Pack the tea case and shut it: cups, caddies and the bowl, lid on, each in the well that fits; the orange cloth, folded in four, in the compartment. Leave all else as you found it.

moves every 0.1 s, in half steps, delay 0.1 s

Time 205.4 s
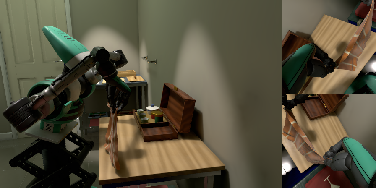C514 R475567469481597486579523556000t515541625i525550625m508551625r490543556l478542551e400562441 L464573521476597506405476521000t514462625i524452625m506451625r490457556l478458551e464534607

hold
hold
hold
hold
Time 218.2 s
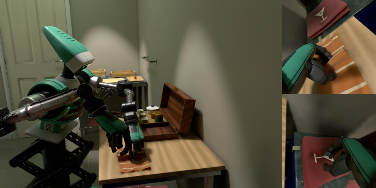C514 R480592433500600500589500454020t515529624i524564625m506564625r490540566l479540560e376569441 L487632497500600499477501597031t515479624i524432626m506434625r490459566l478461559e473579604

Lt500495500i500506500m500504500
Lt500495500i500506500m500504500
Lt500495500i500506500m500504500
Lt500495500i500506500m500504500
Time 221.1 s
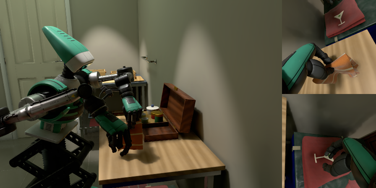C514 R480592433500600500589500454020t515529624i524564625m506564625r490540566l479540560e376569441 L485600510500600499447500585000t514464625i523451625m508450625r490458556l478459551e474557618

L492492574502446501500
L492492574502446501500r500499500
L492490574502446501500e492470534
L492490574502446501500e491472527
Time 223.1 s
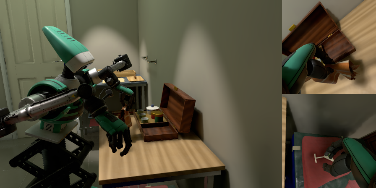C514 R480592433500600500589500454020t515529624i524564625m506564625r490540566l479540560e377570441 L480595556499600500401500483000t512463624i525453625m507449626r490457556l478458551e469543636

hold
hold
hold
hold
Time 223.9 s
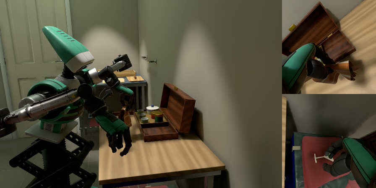C514 R480592433500600500589500454020t515529624i524564625m506564625r490540566l479540560e377570441 L480595556499600500401499483000t512463624i525454624m507449626r490457556l478458551e469543636

hold
hold
hold
hold
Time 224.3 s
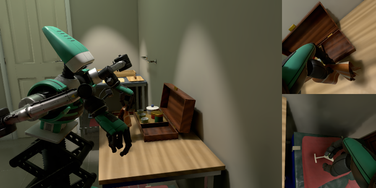C514 R480592433500600500589500454020t515529624i524564625m506564625r490540566l479540560e377570441 L480595556499600500401499483000t512463624i525454624m507449626r490457556l478458551e469543636

hold
hold
hold
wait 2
L519512503
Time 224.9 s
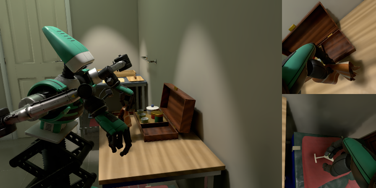C514 R480592433500600500589500454020t515529624i524564625m506564625r490540566l479540560e377570441 L480595556499600500401499483000t512463624i525454624m507449626r490457556l478458551e469543636

L541526507
L560532510
L571532511e501516521
L575528511499500497500
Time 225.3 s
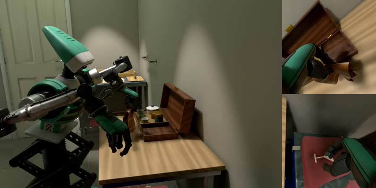C514 R480592433500600500589500454020t515529624i524564625m506564625r490540566l479540560e377570441 L487600558499600500401499483000t512463624i525454624m507449626r490457556l478458551e470546638

L574524513
L574528513498500504500
L577532512497500510500
L575536511496500516500
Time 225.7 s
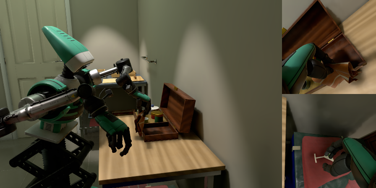C514 R480592433500600500589500454020t515529624i524564625m506564625r490540566l479540560e376569441 L506607561497600500401497483000t512463624i525454624m507449626r490457556l478458551e471552641

L571540511496500522500e508530497
L563540509495500524500e508524488
L552538508495500524500
L544534506495500524500
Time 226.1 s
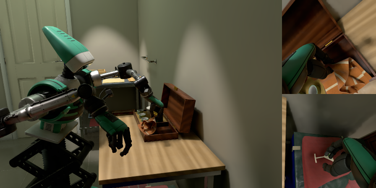C514 R480592433500600500589500454020t515529624i524564625m506564625r490540566l479540560e376569441 L520616563480598497403480484000t512463624i525454624m507449626r490457556l478458551e473559639

L539536506495500524500
L536532504495500524500
L527528504496500522500i494512494
L514514503498500513500t505479491i497505497m499508494r500501502l500501501
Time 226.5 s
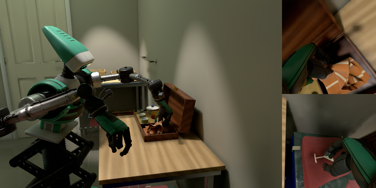C514 R480592433500600500589500454020t515529624i524564625m506564625r490540566l479540560e376569441 L527623564461592493409461485000t512463624i525454624m507449626r490457556l478458551e475565634

L502502501t504496498i499491501m499495498r500501504l501502505
L494494499t503508500i499482501m499486499r500504507l501503506
L494492499t503512501i500482501m499486500r500502508l501502507
L498476499502500492500t501513501i499485500m500489501
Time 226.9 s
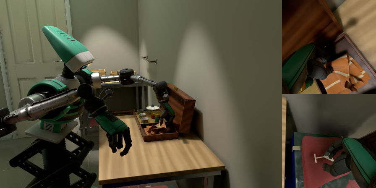C514 R480592433500600500589500454020t515529624i524564625m506564625r490540566l479540560e376569441 L528624564458591493411458485008t515464624i524442625m506440625r490460561l479461556e475565633

L498458499502500483500t500506501i499494500m500496501l500500502
L497442501503500477500t500501500i499499500l500500501
L497438501504500478500m500501500r500500501e490458515
L497446501504500479500
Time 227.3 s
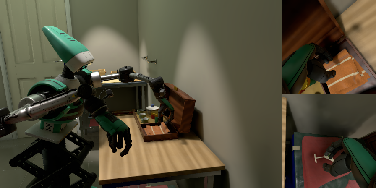C514 R480592433500600500589500454020t515529624i524564625m506564625r490540566l479540560e376569441 L528614564471595495406470484025t515473625i523433626m506433626r490460565l478461559e474558636

L498460499503500486500
L498480499502500492500
L500494500
hold
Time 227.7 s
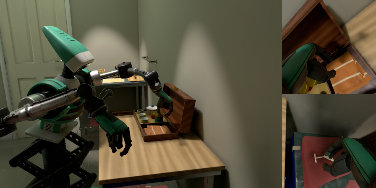C514 R480592433500600500589500454020t515529624i524564625m506564625r490540566l479540560e376569441 L528607564480598497403480484024t515473624i523433626m506434625r490460566l478461559e473555638

hold
R503498521t500497500i500503500m500503500 L496480513
R507496544501498498500 L492462534
R510492570502494496500 L485464571500498496500
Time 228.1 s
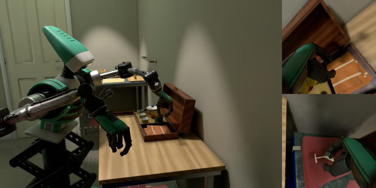C514 R481592435500600500589500454021t515529624i524565625m506565625r490540566l479540560e377569441 L528606565480598497403479484024t515473624i523433626m506434625r490460566l478461559e473555639

R513490589504492496500 L480478602501498494500
R515490604504492496500 L477486618501498494500e454498605
R518490607504492496500 L476488620501498494500e444500604
R516490606505490494500 L474488619503498495500e438508597
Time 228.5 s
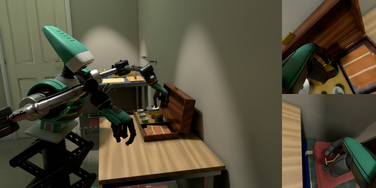C514 R484591457504600503591498460026t515526624i524567625m506567625r490540566l479540560e382569440 L523600588485599497403485482024t515473624i523433626m506434625r490460566l478461559e462554663

R516490606505490494500 L474486619503498495500e430512590
R516492606505490494500 L474490619502498496500
R518490607505492494500 L476488620502500496500
R518494607504492496500 L476490620503500495500
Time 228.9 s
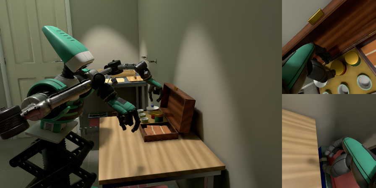C514 R488588480508599506594494466026t515526624i524567625m506567626r490540566l479540560e393567440 L517598614489599498402489481024t515473624i523433626m506434625r490460566l478461559e446558681

R519492606504490496500 L477488618503498495500
R517492605504490496500e579488513 L475488617503498495500
R516490606505492494500e580486518 L475488617501498494500
R516490606505492494500e585484527 L477488618501498494500
